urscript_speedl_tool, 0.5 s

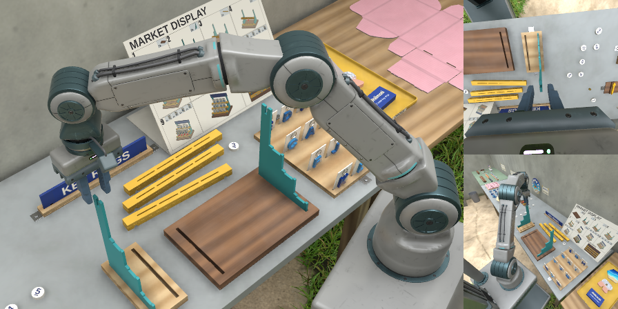R -245 833 730, 0 100 0, -74 0 -67, 28. Base. Camera 1895, 0 71 70, 100 0 0

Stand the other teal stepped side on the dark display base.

speedl(in_tool([0.001, -0.001, 0.085, 0.00, 0.00, 0.00]), a=5)
rq_move(191)
set_base([0.000, 0.000, 0.000])
